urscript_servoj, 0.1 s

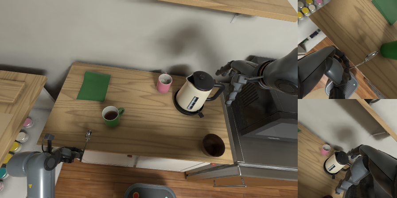R joints 85 64 -38 108 -103 104 -124, 504 -95 389, 0 0 -100, 100 0 0, 96, tips 17 -13 122, 29 106 123, 6 107 125, -18 107 121. L joints -35 26 37 135 69 -97 76, 310 400 39, 13 -83 -54, -31 -55 77, 0, tips 17 -37 108, 24 -50 110, 6 -44 64, -14 -42 57. Torso joints 663. Camera 194 178 767, 51 -6 -86, 7 -99 11
servoj([1.4906, 1.1252, -0.6551, 1.8792, -1.8024, 1.8162, -2.1630]) # right
rq_move(0) # right
set_thumb([0.017, -0.013, 0.122]) # right
set_index([0.029, 0.106, 0.123]) # right
set_middle([0.006, 0.107, 0.125]) # right
set_ring([-0.018, 0.107, 0.121]) # right
servoj([-0.6123, 0.4503, 0.6436, 2.3559, 1.2004, -1.7015, 1.3202]) # left
rq_move(255) # left
set_thumb([0.017, -0.037, 0.108]) # left
set_index([0.024, -0.050, 0.110]) # left
set_middle([0.006, -0.044, 0.064]) # left
set_ring([-0.014, -0.042, 0.057]) # left
set_torso([0.663])

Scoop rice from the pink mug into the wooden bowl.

servoj([1.4895, 1.1262, -0.6547, 1.8810, -1.8025, 1.8158, -2.1624]) # right
servoj([-0.6056, 0.3904, 0.6867, 2.2727, 1.3431, -1.7128, 1.4117]) # left
set_thumb([0.019, -0.049, 0.101]) # left
set_index([0.023, -0.039, 0.101]) # left
set_middle([0.006, -0.045, 0.064]) # left
set_ring([-0.013, -0.043, 0.057]) # left
